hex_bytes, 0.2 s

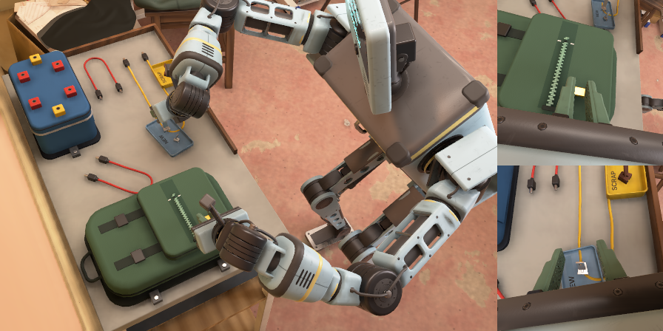R -166 1101 933, -41 76 51, 78 0 62, 46. L -35 1038 573, -36 66 66, 88 0 48, 15. Base. Camera 1173, 5 82 57, 100 -6 0

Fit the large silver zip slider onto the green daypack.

75E7B77847518298D393F800800800800800800FFD800800800
